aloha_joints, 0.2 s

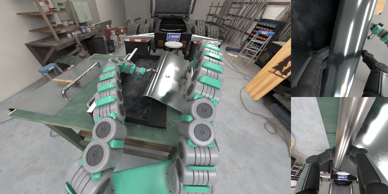R joints 12 18 11 7 -11 23 -105, 792 -610 1010, 40 -20 -89, 30 95 -8, 0, tips 0 -10 142, 12 0 143, -12 8 145. L joints -43 23 22 4 46 32 87, 741 -210 1014, -10 -87 -48, -5 -48 88, 52, tips 0 65 145, 12 -4 143, -12 -5 143. Camera 31 -15 1495, 70 -13 -70, -18 -98 0
[-0.754, 0.395, 0.390, 0.071, 0.800, 0.552, 1.519, 0.42, 0.000, 0.065, 0.145, 0.012, -0.004, 0.143, -0.012, -0.005, 0.143, 0.204, 0.318, 0.190, 0.126, -0.185, 0.395, -1.824, 0.00, 0.000, -0.010, 0.142, 0.012, 0.000, 0.143, -0.012, 0.008, 0.145]

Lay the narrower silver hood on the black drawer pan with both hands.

[-0.740, 0.388, 0.376, 0.067, 0.775, 0.556, 1.556, 0.28, 0.000, 0.036, 0.146, 0.012, 0.010, 0.136, -0.012, 0.009, 0.136, 0.204, 0.316, 0.187, 0.121, -0.186, 0.402, -1.821, 0.00, 0.000, 0.005, 0.135, 0.012, -0.006, 0.140, -0.012, -0.010, 0.136]
